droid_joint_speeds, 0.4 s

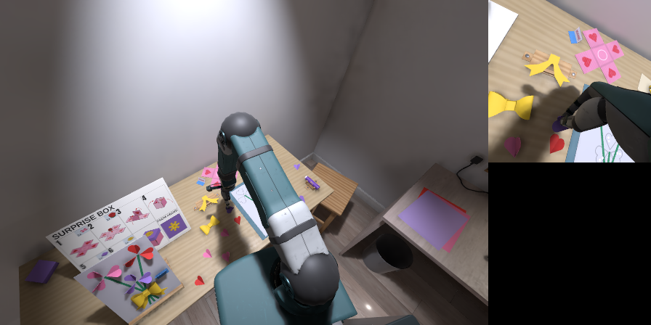R joints -11 62 101 15 14, 478 102 60, -58 4 -81, 81 -5 -59, 0, tips 15 42 124, 17 54 126, 6 43 67. Torso joints 818. Base. Camera 13 153 962, 61 -17 -78, -28 -96 0

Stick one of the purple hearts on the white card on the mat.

[0.49, -0.06, 0.24, -0.30, -1.53, 1.00, 0.000, 0.000, 0.000, 0.000, 0.000, 0.000, 0.000, 0.000, -0.006, 0.000, 0.000, 0.000, 0.000]
